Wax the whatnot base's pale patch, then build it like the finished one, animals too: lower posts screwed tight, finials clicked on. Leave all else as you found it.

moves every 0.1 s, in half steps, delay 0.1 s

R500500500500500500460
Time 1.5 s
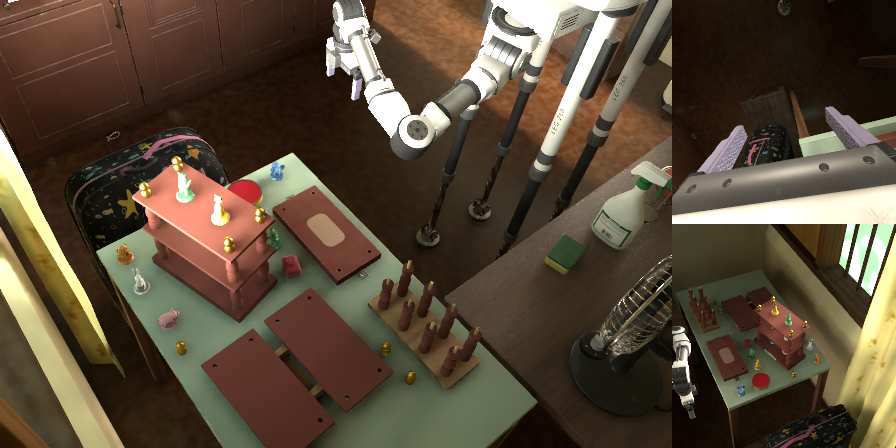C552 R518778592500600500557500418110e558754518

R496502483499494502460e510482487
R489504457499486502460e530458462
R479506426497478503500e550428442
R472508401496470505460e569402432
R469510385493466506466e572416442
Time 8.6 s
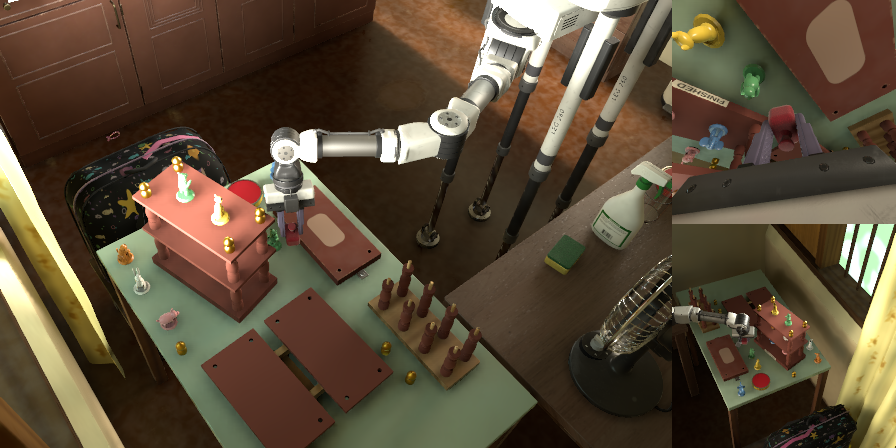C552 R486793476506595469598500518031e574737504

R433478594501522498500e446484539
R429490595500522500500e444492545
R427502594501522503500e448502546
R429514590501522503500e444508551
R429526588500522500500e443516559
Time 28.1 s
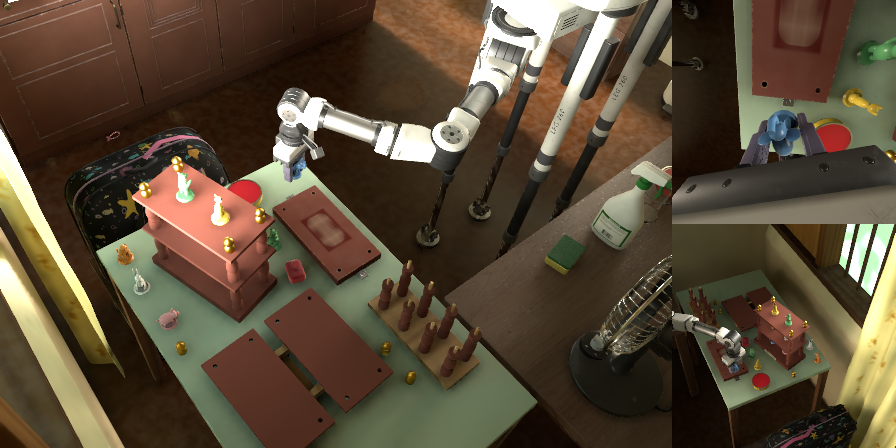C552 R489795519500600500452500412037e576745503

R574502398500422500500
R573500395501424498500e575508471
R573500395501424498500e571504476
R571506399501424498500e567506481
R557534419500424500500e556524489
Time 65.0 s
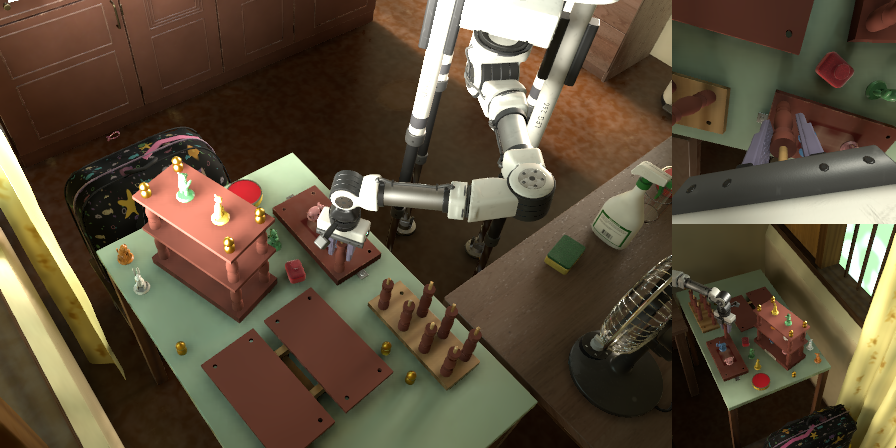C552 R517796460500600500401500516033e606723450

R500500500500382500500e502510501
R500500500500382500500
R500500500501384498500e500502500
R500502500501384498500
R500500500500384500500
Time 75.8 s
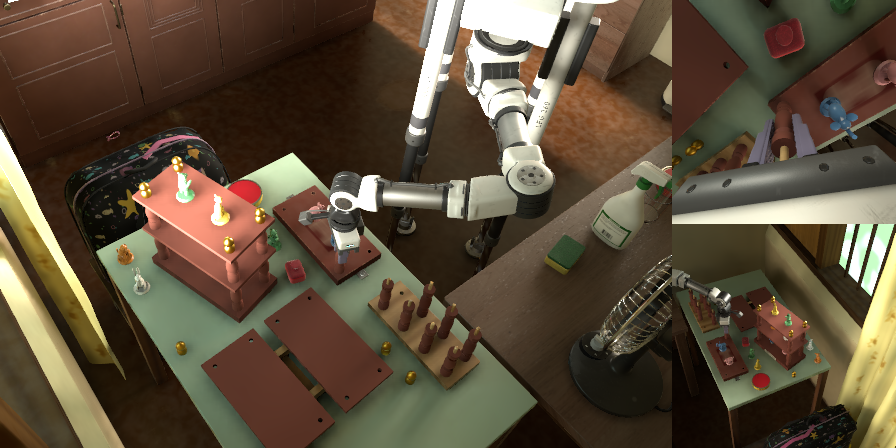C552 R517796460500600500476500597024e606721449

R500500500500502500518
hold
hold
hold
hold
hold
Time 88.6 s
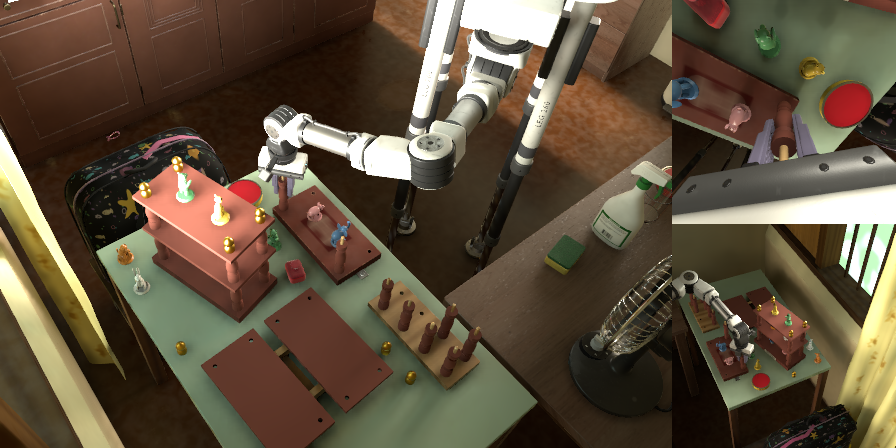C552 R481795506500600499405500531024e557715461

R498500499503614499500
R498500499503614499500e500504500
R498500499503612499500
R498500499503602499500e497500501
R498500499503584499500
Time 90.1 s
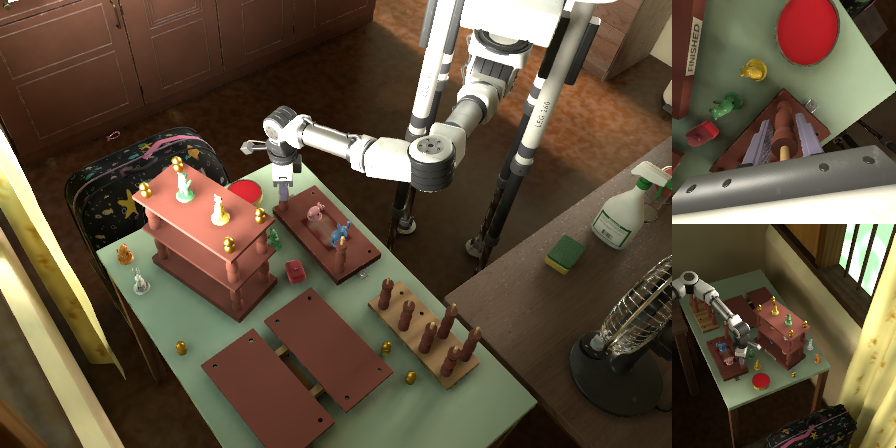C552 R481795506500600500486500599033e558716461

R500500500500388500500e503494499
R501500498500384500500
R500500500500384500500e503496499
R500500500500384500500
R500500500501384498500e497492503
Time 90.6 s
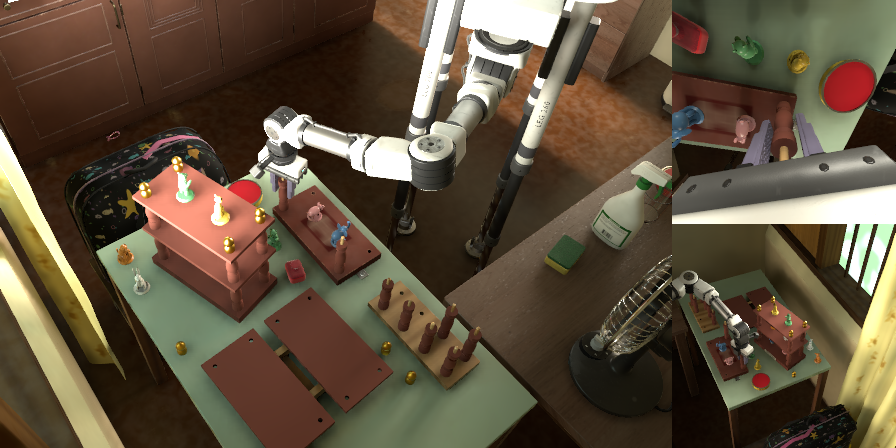C552 R481795506500600500404499528033e558716461

R500500500501386498500
R500498500498386499500
R500500500500384500500e500494500
R500500500500384500500
R500500500501386498500
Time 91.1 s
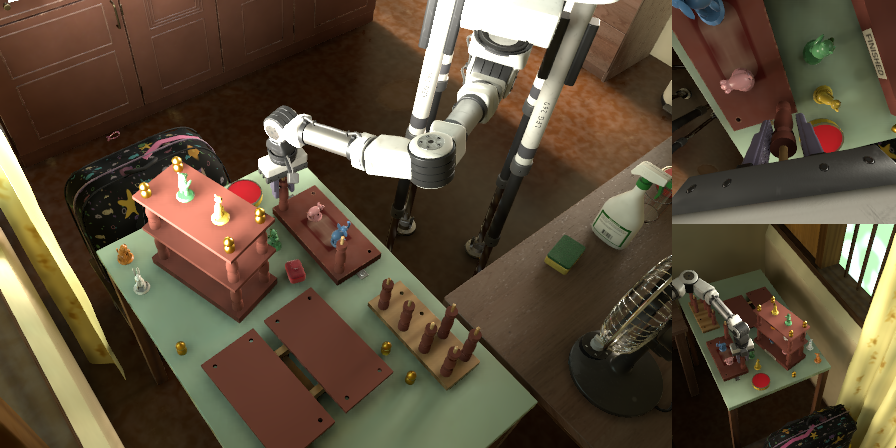C552 R481795506500600500422500438033e558714461

R502502501501386498500e500498500
R500500500500384500500
R500500500500384500500e497492503
R500500500501384498500
R500500500501386498500e500496500
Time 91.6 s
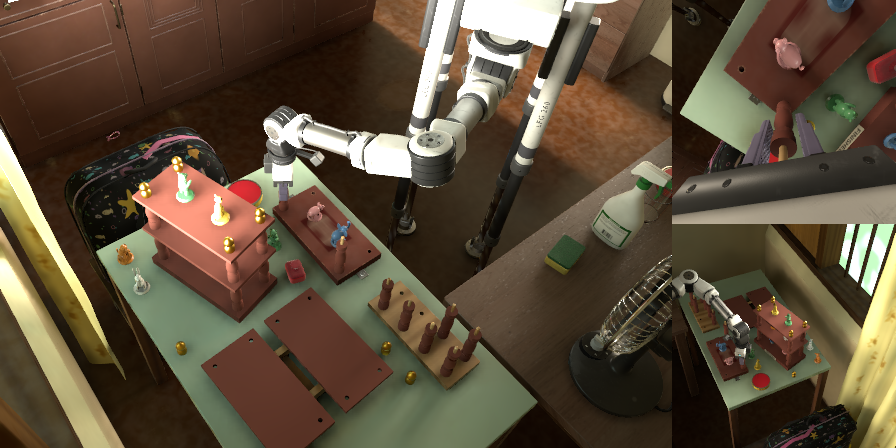C552 R481795506500600500516500401033e557714461

R500498500500386500500
R500500500498384499500e497492503
R500502500500384500500
R500500500500386500500e497492503
R501498498500388500467
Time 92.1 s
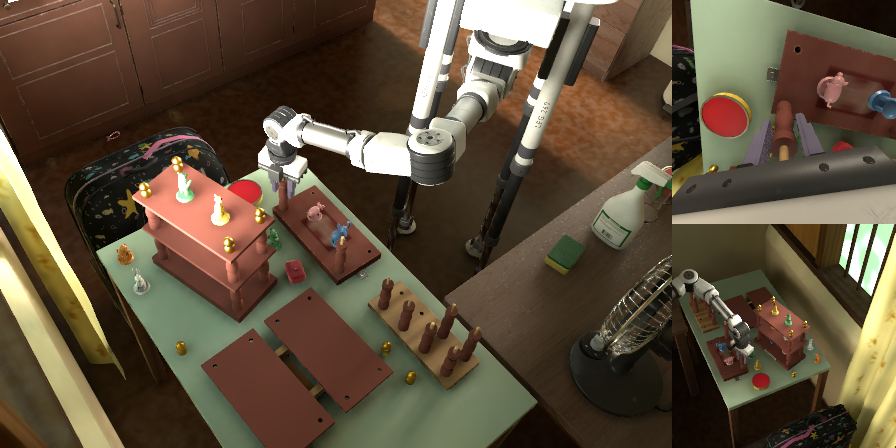C552 R481795506500600500594500465033e557713462

R500498500500398500500e497492503
R500502500500422500500
R500502500500484500500
R500500500500546500500e500500500
R500500500500588500500
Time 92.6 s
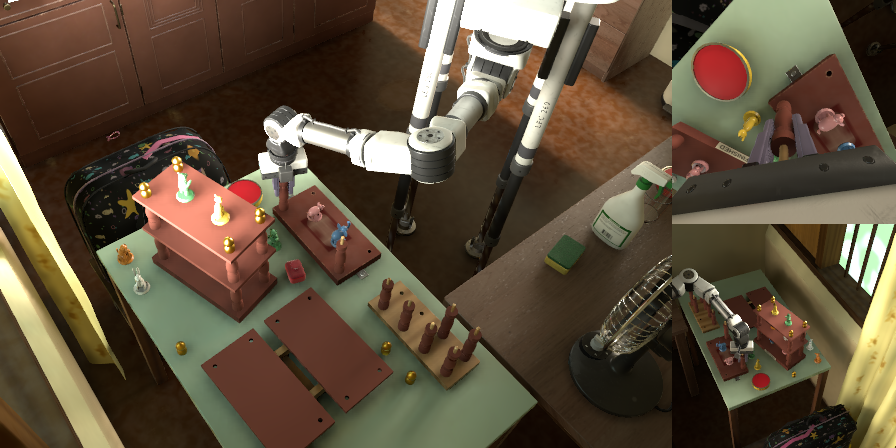C552 R482795506500600500598500519024e557711462

R500500500500608500500e503506497
R500500500500616500500e503504497
R500500500500616500500
R500500500500614500500e500504500
R500500500500614500500
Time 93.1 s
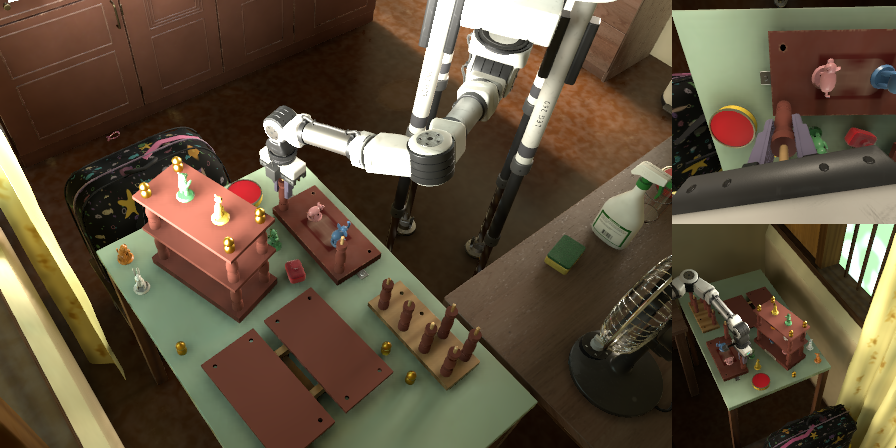C552 R481795506500600500569500428024e557713462

R500500500500616500500e500502500
R501500498500616500500
R501500498500616500500e500502500
R501500498500616500500
R501500498500616500500e500502500
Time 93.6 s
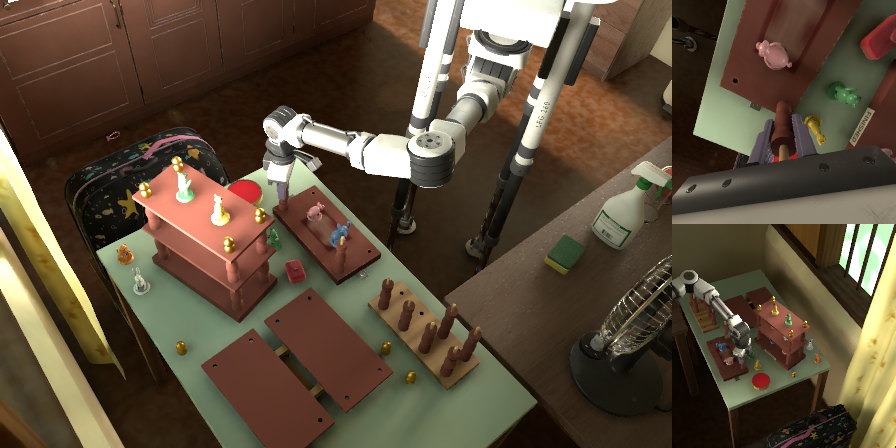C552 R481795507500600500461500408024e557715461

R501500498500614500500e500500500
R501500498502614501500e500500500
R501500498502616501500
R501500498502616501500e506504496
R501500498502614501500
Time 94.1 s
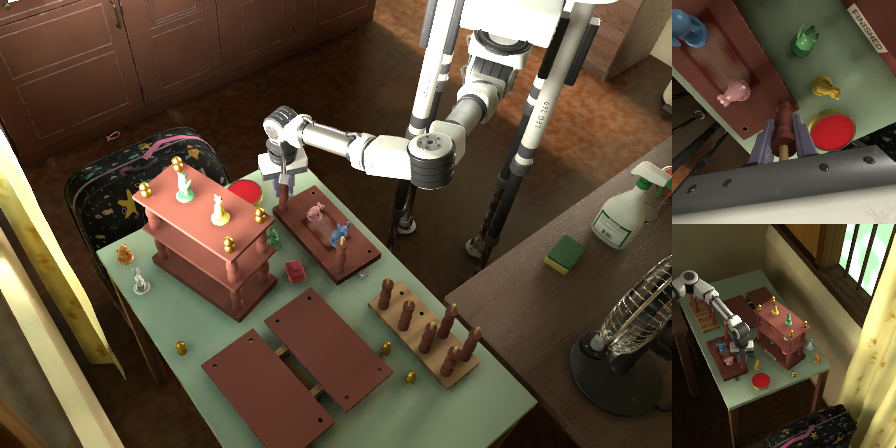C552 R481795507500600500402500479024e557715461

R501500498500614500500e500502500
R499500497500616500500e503498499
R499500497502616501500
R499500497502616501500e500504500
R499500497500614500500
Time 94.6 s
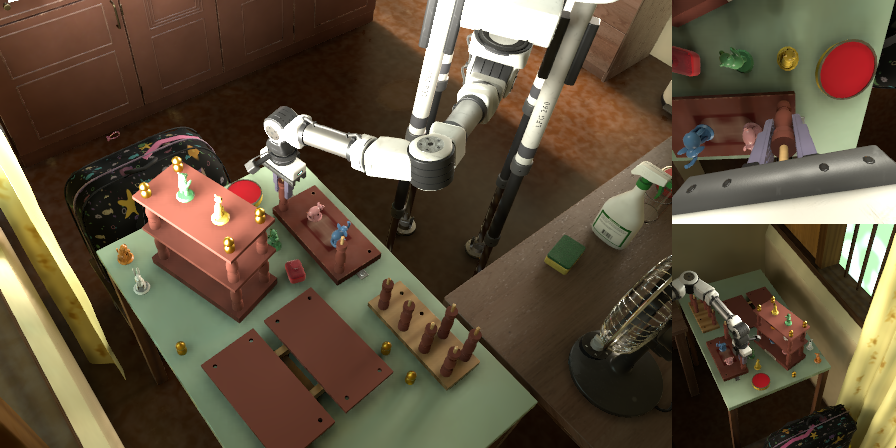C552 R482796507500600500434500575024e558716461

R499500497502612501510e500500500
R499500497502602501509
R499500497500578500500
R500500500500516500500e500500500
R499500502502452501500
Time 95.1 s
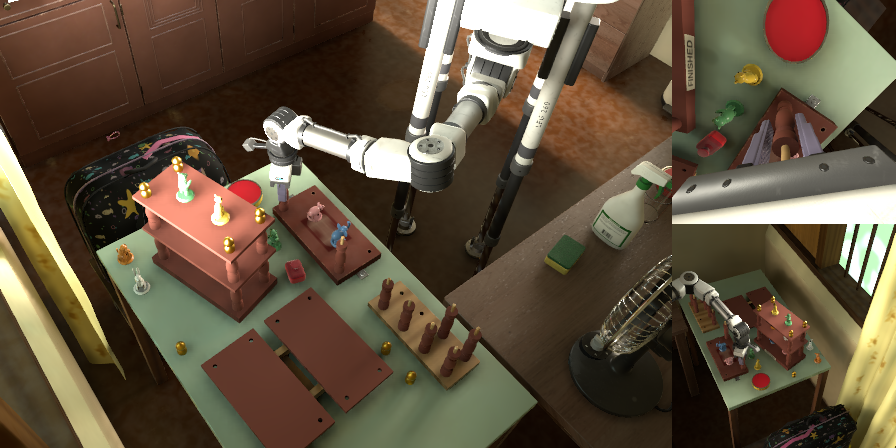C552 R481796506500600500512500599033e558717461

R499500502502412501500e500498500
R500502500500392500500
R500500500500386500500e500496500
R500500500501386498500
R501500498501386498500e497494503
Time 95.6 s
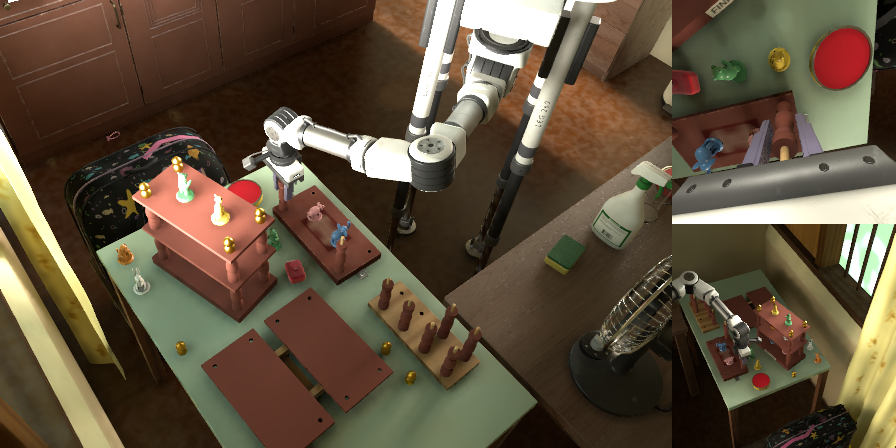C552 R481796506499600500432500573033e558716461

R502500501500384500500
R500498500498384499500e500496500
R500498500500384500500e497496501
R500502500500384500500
R500502500501386498500e500496500
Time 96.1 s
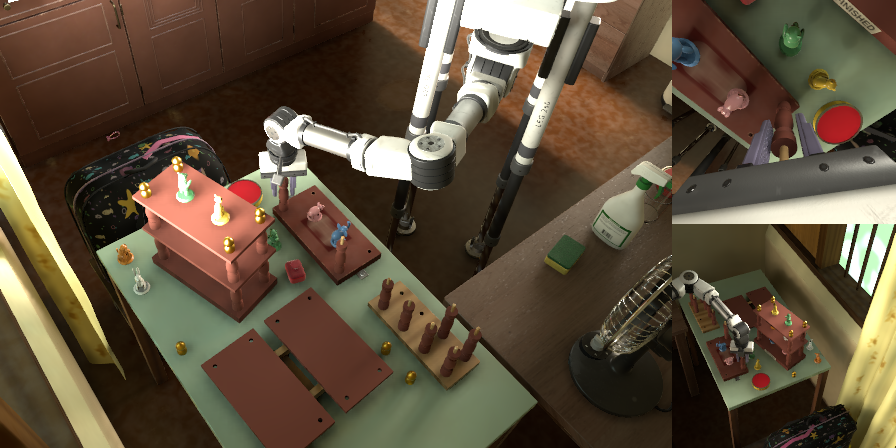C552 R482796506500600500403500476033e558715461

R500500500501386498500
R500500500500384500500e497492503
R500500500500384500500
R500498500501386498500e497494503
R500500500501386498500
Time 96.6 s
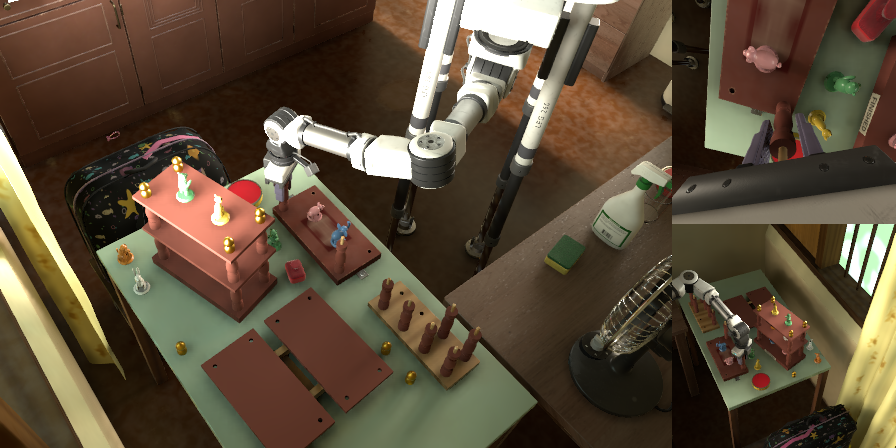C552 R481796506500600500473500404033e558714461

R500500500500384500500
R500500500500384500500e500494500
R500500500501384498500
R500500500501386498500e494494504
R500500500500386500500
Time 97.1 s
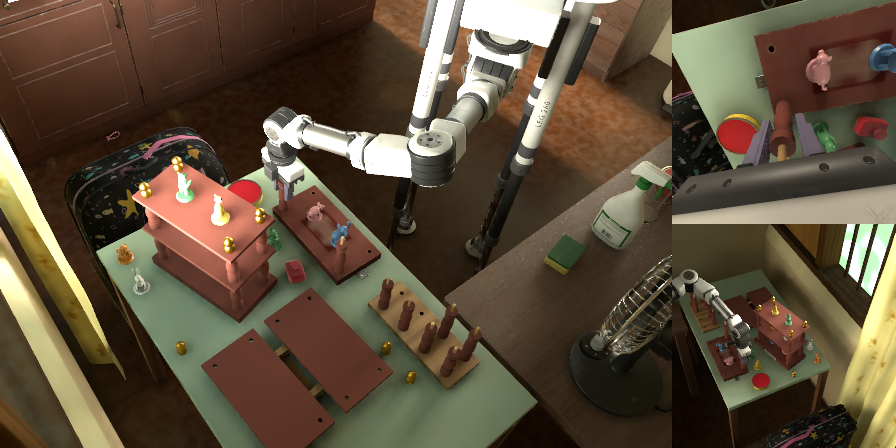C552 R481796506500600500578500438033e557713462

R500500500498384499500e500496500
R500500500500386500467e497490503
R499500502500400500500
R500500500500418500500
R500500500500450500500
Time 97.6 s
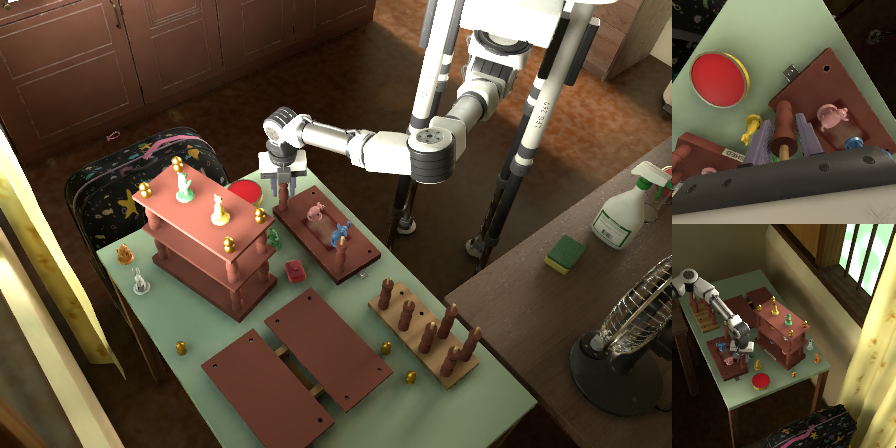C552 R481796506500600500598500520033e557712462

hold
hold
hold
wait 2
R500500500500534500500e500498500
R500500500500568500500
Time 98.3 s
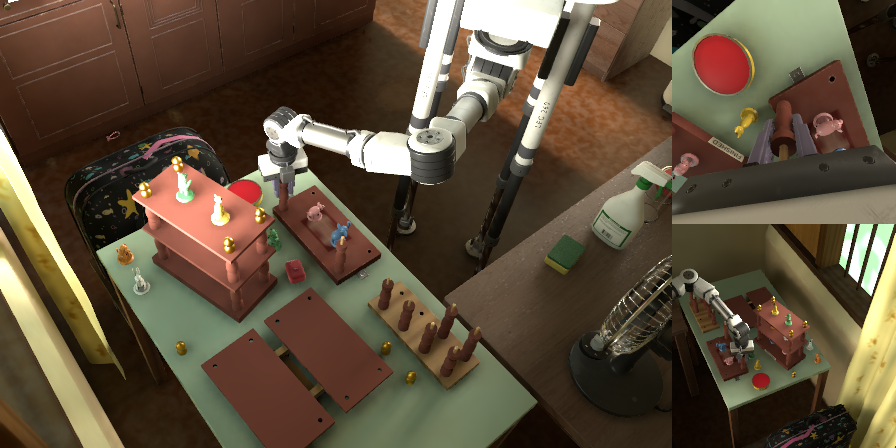C552 R482796506500600500595500532024e557712462

R500500500500594500500e497504501
R500500500500606500500
R500500500500614500500e500502500
R500500500500616500500
R500500500500616500500e503504497
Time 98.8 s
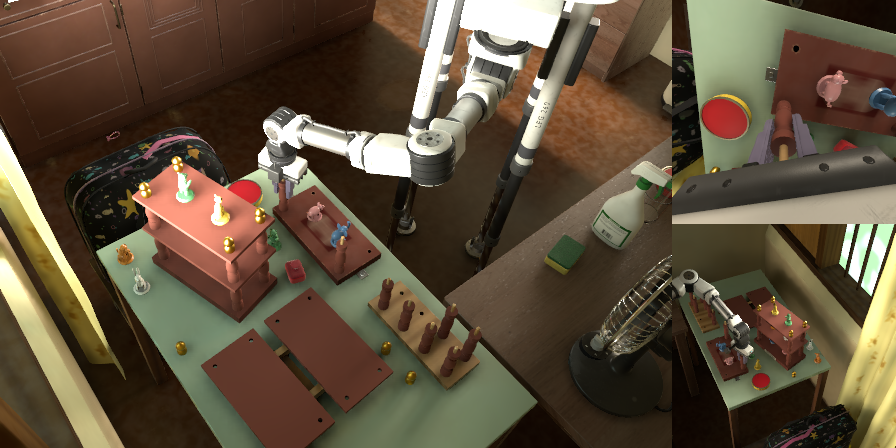C552 R481796506500600500583500444024e557713462

R500500500500614500500e500502500
R500500500500614500500
R501500498502616501500e500504500
R501500498502616501500
R501500498502616501500e500502500
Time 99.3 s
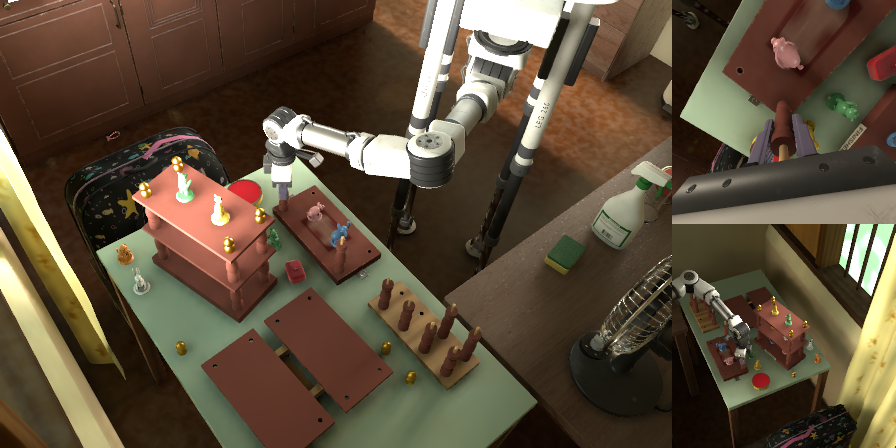C552 R481796506500600500491500400024e557714462

R501500498502614501500
R501500498502614501500e506502496
R501500498502616501500
R501500498502616501500e500502500
R501500498502614501500
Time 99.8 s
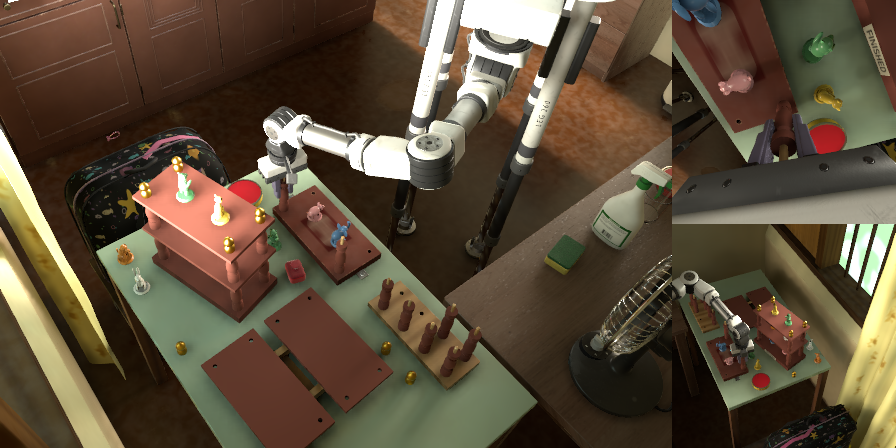C552 R481796507500600499409500459024e557715461

R501500496502614501500e503500499
R501500496502616501500
R499500497502616501500e500502500
R499500497502614501500
R499500497502614501500e500502500
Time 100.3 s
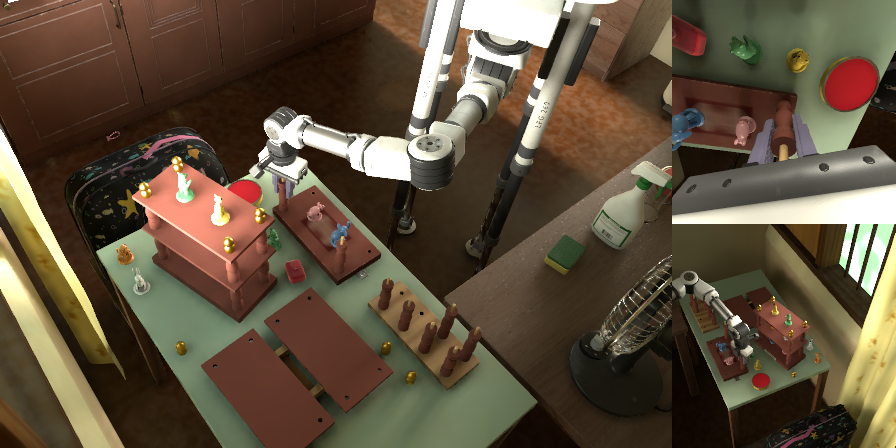C552 R482796507500600499419500559024e557716461

R499500497502616501500
R499500497502614501510e500502500
R499500497502602501509
R499500497502578501500e500498500
R499500497500516500500
